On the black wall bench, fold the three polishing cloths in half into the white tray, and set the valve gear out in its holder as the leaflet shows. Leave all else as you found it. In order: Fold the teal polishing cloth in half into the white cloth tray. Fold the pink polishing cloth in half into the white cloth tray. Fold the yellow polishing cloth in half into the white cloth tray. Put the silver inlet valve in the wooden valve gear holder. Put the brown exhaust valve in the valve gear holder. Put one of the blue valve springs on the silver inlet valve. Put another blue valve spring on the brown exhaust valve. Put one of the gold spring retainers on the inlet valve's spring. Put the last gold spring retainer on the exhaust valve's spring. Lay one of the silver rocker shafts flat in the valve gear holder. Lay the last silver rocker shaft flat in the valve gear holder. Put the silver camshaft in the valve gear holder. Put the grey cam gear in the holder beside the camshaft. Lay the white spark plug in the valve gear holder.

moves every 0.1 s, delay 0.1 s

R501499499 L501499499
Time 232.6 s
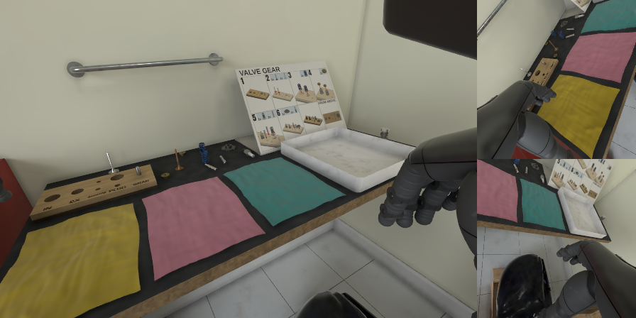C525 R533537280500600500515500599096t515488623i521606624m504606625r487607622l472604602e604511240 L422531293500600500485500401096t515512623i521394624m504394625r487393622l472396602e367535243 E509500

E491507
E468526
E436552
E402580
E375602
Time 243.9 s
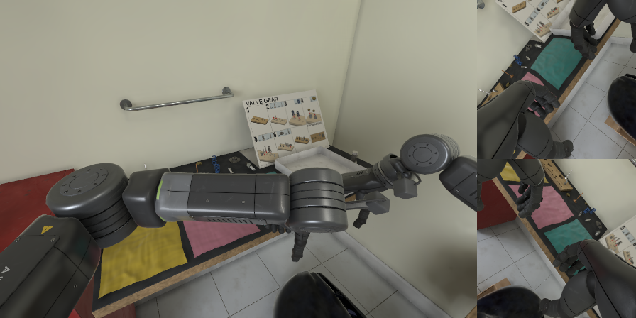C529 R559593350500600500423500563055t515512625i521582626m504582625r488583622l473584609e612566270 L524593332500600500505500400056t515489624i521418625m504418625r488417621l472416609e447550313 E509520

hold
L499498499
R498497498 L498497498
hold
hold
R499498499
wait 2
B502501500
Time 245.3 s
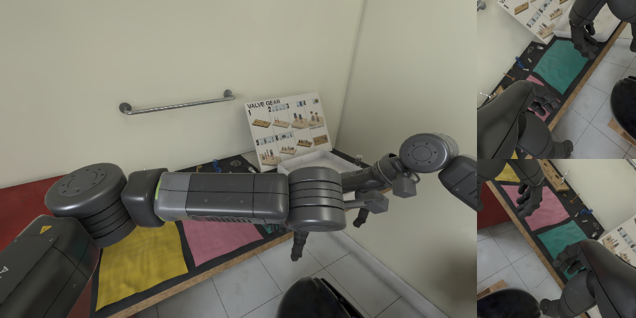C528 R559593350500600500423500563055t515512625i521582626m504582625r488583622l473584609e612566269 L524593333500600500505500400056t515489624i521418625m504418625r488417621l472416609e447550313 E508520

B552522500
B556524500
B558525500
B557524500
B555524500
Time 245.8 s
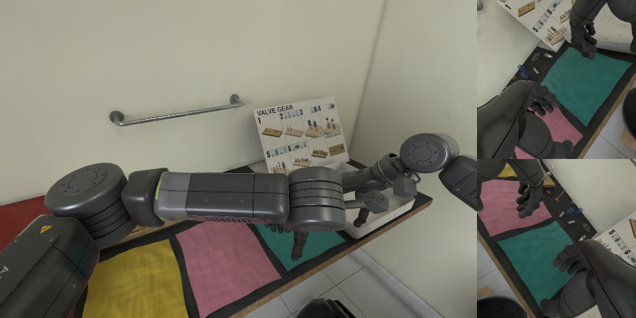C529 R559593349500600500423500563055t515512625i521582626m504582625r488583622l473584609e613566267 L524593332500600500505500400056t515489624i521418625m504418625r488417621l472416609e447550310 E509520

B552522499
B546520499
B539516500
B530513500
B520508500
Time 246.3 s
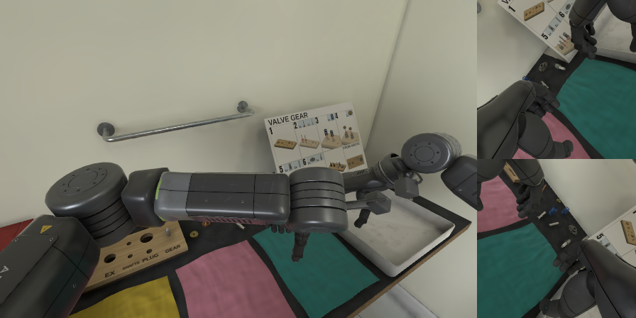C529 R559593349500600500423500563055t515512625i521582626m504582625r488583622l473585609e613566267 L524593331500600500505500400056t515489624i521418625m504418625r488417621l472416609e447550310 E509520

B510504500
hold
hold
hold
hold
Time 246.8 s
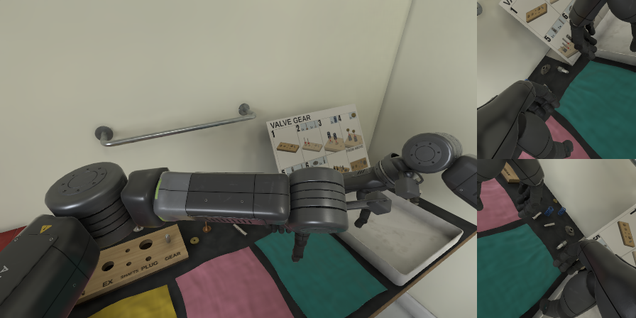C529 R559592349500600500423500563055t515512625i521582626m504582625r488583622l473585609e612566270 L524592331500600500505500400056t515489624i521418625m504418625r488417621l472416609e446550314 E509520

hold
hold
hold
hold
R499505499i500499500r500499500 L500506499t500499500
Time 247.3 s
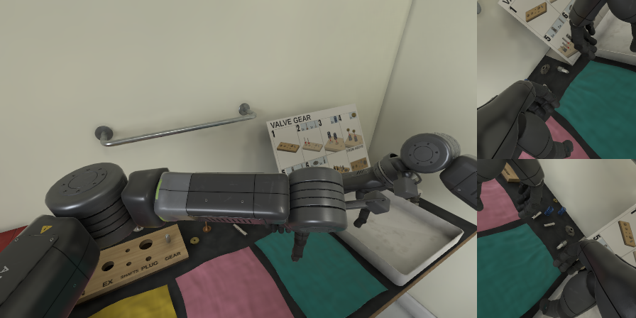C529 R559593349500600500423500563055t515512625i521582626m504582625r488583622l473585609e612566270 L524593332500600500505500400056t515489624i521418625m504418625r488417621l472416609e447550313 E509520

R499514499500499500500t500501500l500499500 L501514500500501500500r500501500l500501500
R499525499 L502525500i500501500m500501500
R500531499500498500500i500499500m500499500r500499500l500499500 L503531501500502500500m499500500
R500534499t500504500i500498500 L503535500t500495500i500503500m500501500
R500534499501498500500t500500499i500500499r500499500 L503533500500502499500t500499500i500500501r500501500
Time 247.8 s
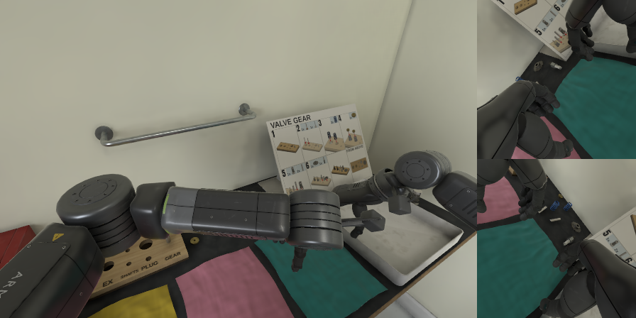C529 R559603349500600500421500562054t515513625i521581626m504581625r488582622l473583609e612570269 L526604332499600500503500400054t515488624i521419625m504418625r488418622l472417609e447555314 E509520

R500528498t500500499i500499500 L503528500i500501500m500501500e502513500
R500520498t500499500 L502520500
R499510499500499499500 L501510499
R499503499 L499503499
hold
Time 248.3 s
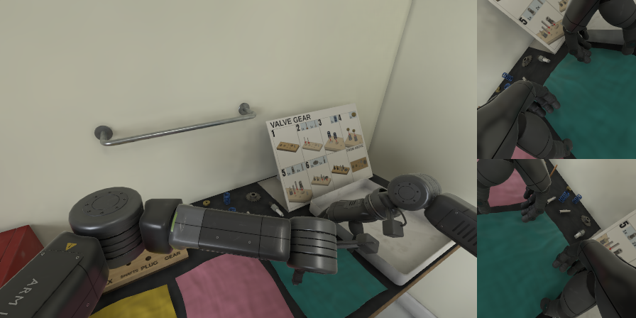C529 R559614349500600500420500560052t515513624i521580626m504581625r488581622l473583609e612576267 L527614332500600500502500400052t515487624i521420625m504419625r488419622l472417609e448561314 E509520

hold
hold
R499499499 L499500499
R499501500 L499501500
R499503500 L499503500
R499504499 L499503500
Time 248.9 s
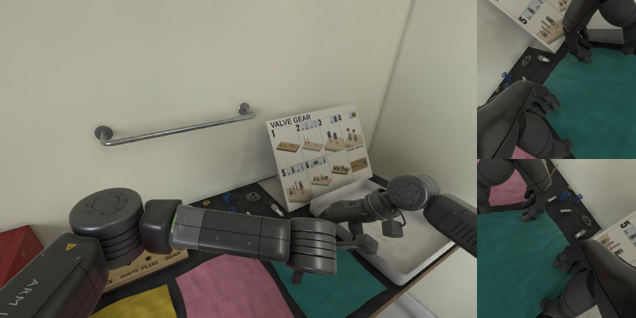C529 R559615349500600500420500560052t515513624i521580626m504581625r488581622l473583609e612576267 L527615332500600500502500400052t515487624i521420625m504419625r488419622l472417609e448562314 E509520

R499503499 L499504499
R499503499 L499503499
R499503499 L499504499501501500500
R499504499 L499503499
R499503499 L499504499
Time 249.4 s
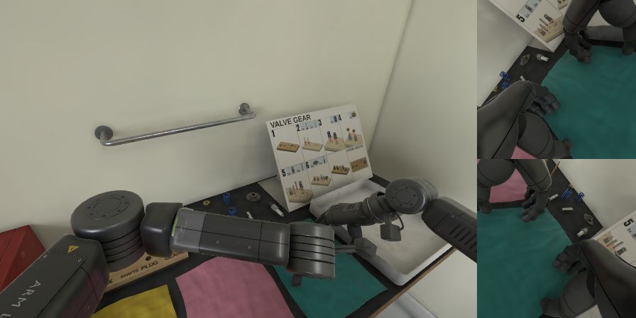C529 R559617349500600500420500560052t515513624i521580626m504581625r488581622l473583609e612578267 L527617332500600500502500400052t515487624i521420625m504419625r488419622l472417609e448563313 E509520

R499503500 L499503499
R499503500 L499504499
R499503500e500499499 L499503500
R499503499500501501500 L499503500
R499502499 L499503499
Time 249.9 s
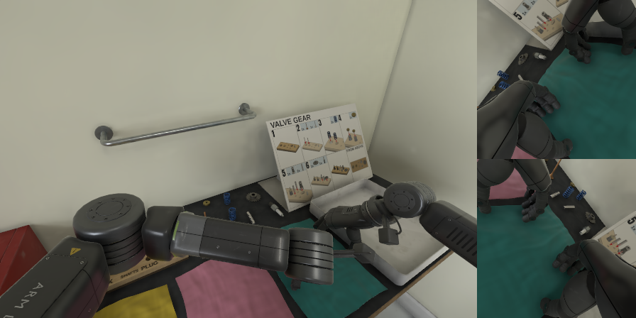C529 R559620349500600500420500560052t515513624i521580626m504581625r488581622l473583609e612578267 L527620333500600500501500400052t515487624i521420625m504419625r488419622l472417609e448564313 E509520

R499503499500500500500 L499503499
hold
R499499499 L499499499
hold
hold
Rt499500500
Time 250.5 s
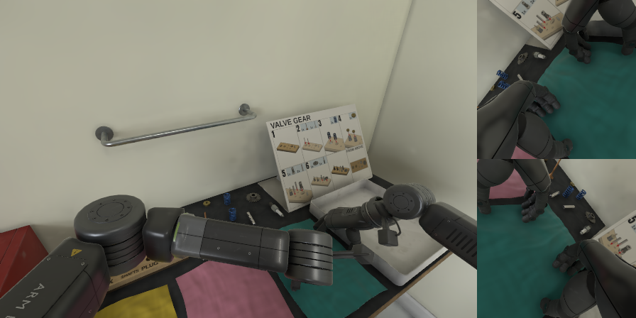C529 R559620349500600500420500560052t515513624i521580626m504581625r488581622l473583609e612578267 L527620333500600500501500400052t515487624i521420625m504419625r488419622l472417609e448565313 E509520

Lt500500501
hold
L499500499m501501500
R499501499 L499501499m500501500
R499502499 L499502500
L499503500t500502500
R500503500
Rm499499500 L499503499500500501500m500499500
Rt500504500i500498500m500499500r500495500l500495500 Lt500496499i500502500m500501500r500506500l500506500
Rt500512499i500494499m500497499r500493500l500493500 Lt501488499i500506500m500504500r500507500l500507500
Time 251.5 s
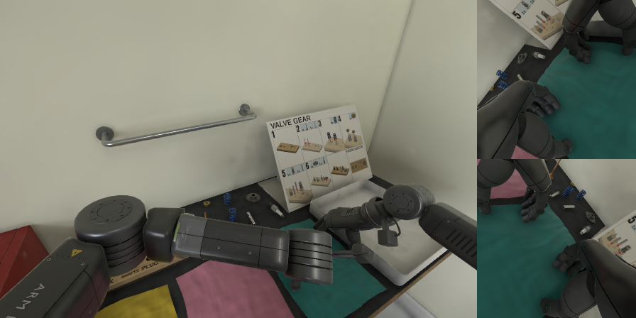C529 R560620350500600500420500560052t515513624i521580626m504580625r488581622l473583609e612579267 L527620333500600500501500400051t515486625i521420625m504420625r488419622l472417609e448565314 E509520

Rt501520497i500490498m500495499 Lt501480497i500510499m500506499
R499503499t501521496i500489498m500494499l500497500 Lt501479497i500509499m500507499l500503500
Rt501526494i500488498m500493499r500497500l500497500 Lt502478495i500510499m500509499r500504500l500504500
R497502500t501515497i500494500m500494500r500495500l500495500 L498503500t501490498i500506500r500506500l500506500
Rt500502500m500495500r500493500l500494500 Lt500498500i500503500r500504500l500504500
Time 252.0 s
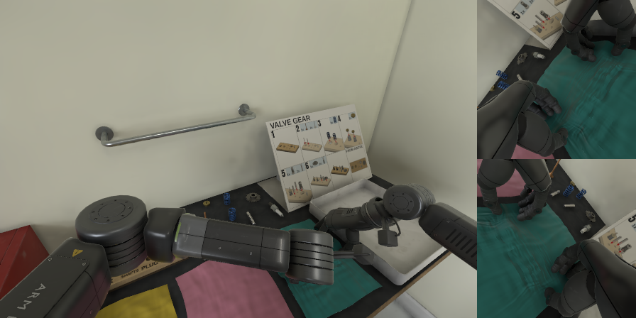C529 R560621350500600500420500560023t516533621i521568624m504574624r488574622l472576609e612579267 L527621333499600500501500400024t516467622i521431624m504426624r488427622l472425609e448565314 E509520

R500502498t498480505i500510502m500502502r500503500l500503500 Lt499508502i500498500m500500501r499500500l500499500
R499498499500500500500i501513502m500504502 L499499499500500500500t499515503i500495501m500496501r500496500l500495500
R499499499i501514502 Lt499515503i500494501r500495500l500495500
Rt500490501m500503501 Lt499512502i500494501m500496501
Rt500492501i500502500 Lt500509501i500496500
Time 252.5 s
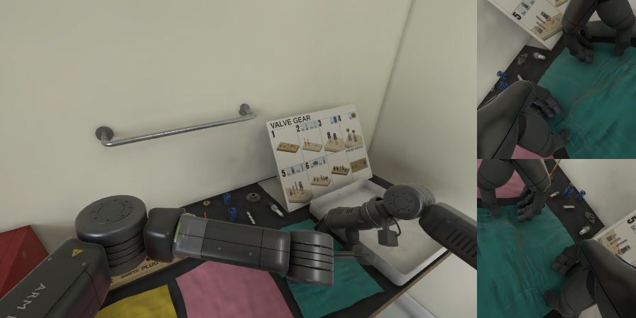C529 R559620350499600501420499560036t515524624i521576626m504574626r488575622l472576609e612579267 L527620333500600501501501400031t515474623i521428625m504427625r488427622l472425609e448565314 E509520

Rt500491501i500501500 Lt500509501i500499500m500499500
Lt500509501
Rt500493500i500500499
Ri500498500
Ri500497500m500501500 Lt499506500
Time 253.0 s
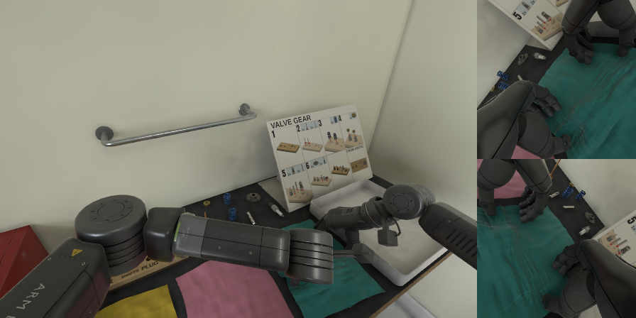C529 R559620350500600501420499560042t515519624i521577625m504575626r488575622l472577609e612579267 L527620333500600501501501400040t515480624i521425625m504425625r488425622l472424609e449565313 E509520

Lt499506500
hold
hold
Rt500502501i500497500m500498500r500498500l500498500 Lt500493499i500504499m500502499r500505500l500505500
R500501499t501510499i500494499m500497499r500494500l500494500 L500501498t501479496i500510498m500505499
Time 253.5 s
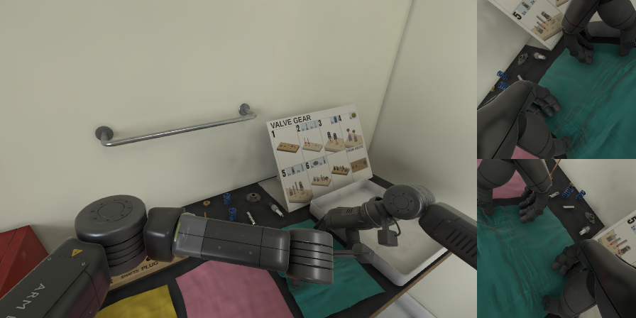C529 R559620350499600501420499560042t515518624i521575626m504575625r488575622l472577609e612579267 L527620333500600501501501400042t515483624i521425625m504425625r488425622l472424609e448565313 E509520

R500502499t502523495i499487497m500493498r500494500 L500502498t503467491i499516497m500509498
R499503499t503531491i499484496m500491498r500494500l500495500 L499502500t503469490i499515497m500509498r500503500l500503500
Rt500497501i500504501m500501501r500502500l500503500 L499502500t501486496i500509498m500508499r500505500l500505500
R498501499t498483504r500504500 Lt499503502i500502500r500507500l500507500
R499498499t498481504i501511502m500506502 L499499499t499506504m500503501r500506500l501506500
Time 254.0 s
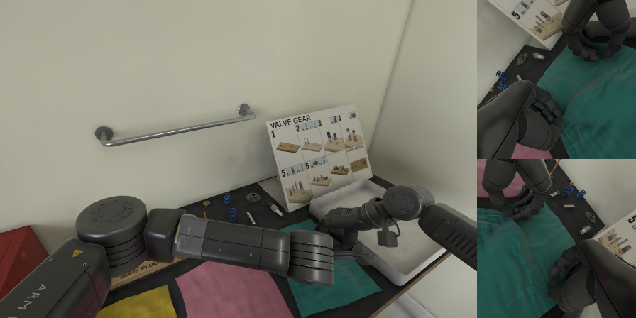C529 R559621350500600501420499560016t516535622i521563624m504568624r488570622l472572609e612579267 L527621333500600501501501400001t517454618i521440623m504435623r488433622l472432609e449565313 E509520

Rt499488502i500508502m500505502 Lt499504502i500503500m500503500r500505500l501505500
Rt499490501i500506501m500504501 Lt500501501r500504500
Rt499491501i500503500 Lt500498500i500503500m500503500r500503500l500503500
Lr500502500
R499501499t500499501i500498500m500499500r500498500l500498500 Lt500495499i500505499m500504500r500502500l500502500
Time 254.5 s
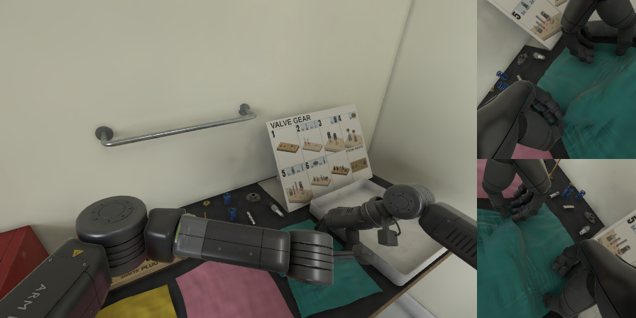C529 R559620350499600501420499560037t515521624i521573625m504573626r488573622l472575609e612579267 L527621333500600501501501400002t516458621i520442624m504439624r488441622l473439609e449565313 E509520

Rt500504500i500495500m500495500r500495500l500495500 Lt502482491i500512496m501507498r500502500l500502500
R500502499t500505500m500495500 L499502499t504469481i499520491m501511496r500502500l500502500
R499503499t500506500i500495500m500494500r500495500l500495500 Lt505469481i499521491r500502500l500502500
Ri500495500m500494500r500495500l500495500 Lm500508497r500502500l500502500
Rt500506500i500495500m500494500r500495500l500495500 L499503500t505469480i499522490m500508497r500502500l500502500
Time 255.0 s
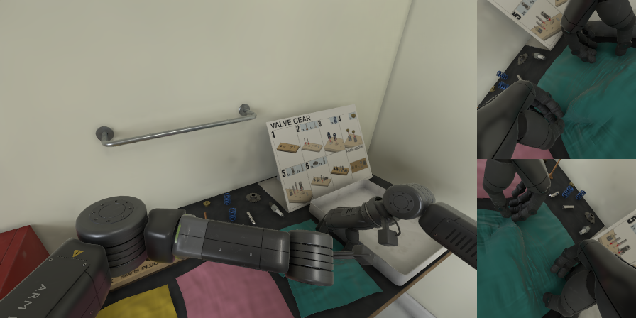C529 R560620350500600501420499560031t515522625i521567625m504568626r488567622l472568609e612579267 L528621334500600501501501400000t516456621i520442624m504445623r488444622l472442609e449566314 E509520

Rt501501500i500495500m500494500r500495500l500495500 Lt505468480i499523490m500509497r500503500l500502500
Ri500495500m500494499r500495500l500495500 Li499524490l500502500
Ri500495500m500494499r500495500l500495500 Lt504467480l500502500
Ri500494500m500494500r500495500l500494500 Lt503466479i496524489m501507497r500502500l500502500
Ri500494500m500495500r500495500l501494500 L501503499i496525489m501507497r500502500l500502500
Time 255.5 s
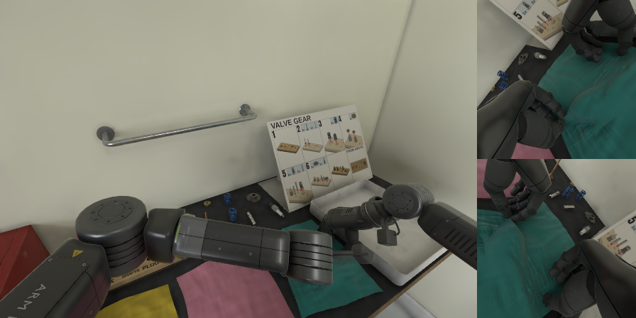C529 R560620350500600500420500560023t514521625i521560626m504558625r488559622l472560609e612579268 L527621334500600501502501400000t518456621i523442625m504449622r488447622l472445609e449566314 E509520

Ri500494500m500495500r500495500l501494500 Lt503465478
Ri500493499m500495499r500495500l500494500 L500502500t504465478r500501500l500502500
Ri500492499m500495500r500495500l500495500 Lt504464477i497526488m501507497r500501500
Ri500497499m500495500r500494500l500495500 Li498527488r500502500
Rt500503499m500495500 Lm501508496l500501500
